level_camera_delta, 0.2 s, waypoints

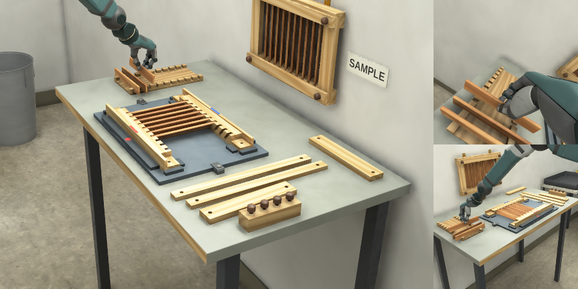R -238 709 1932, -13 97 22, 87 0 50, 3, tips 15 39 124, 21 56 125, 4 56 125. Base. Camera 763, 1 46 89, 100 -1 0

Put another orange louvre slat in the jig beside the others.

R516474460500513507497t501509497i500494498m500497498 B500500500
